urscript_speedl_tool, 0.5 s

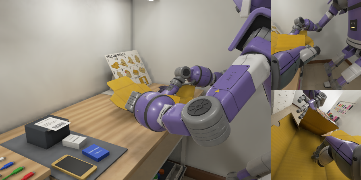R 171 418 1032, -6 100 -3, -78 -7 -62, 0, tips 11 45 121, 23 45 124, 4 53 124, -13 51 122. L 172 387 762, 60 79 -15, -37 11 -92, 45, tips 53 -88 74, 27 -143 96, 4 -154 101, -17 -149 92. Base. Camera 1214, 0 28 96, 100 0 0

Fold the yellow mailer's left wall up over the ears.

speedl(in_tool([0.000, 0.000, 0.000, 0.00, 0.00, 0.00]), a=5) # right
rq_move(254) # right
set_thumb([0.000, 0.000, 0.000]) # right
set_index([-0.001, -0.002, -0.001]) # right
set_middle([0.000, 0.000, 0.000]) # right
set_ring([0.000, 0.000, 0.000]) # right
speedl(in_tool([-0.022, 0.153, -0.012, 0.09, -0.53, 0.02]), a=5) # left
rq_move(137) # left
set_thumb([0.002, 0.000, -0.002]) # left
set_index([0.000, 0.000, 0.000]) # left
set_middle([0.000, 0.001, 0.000]) # left
set_ring([-0.012, -0.004, -0.006]) # left
set_base([0.000, 0.000, 0.000])
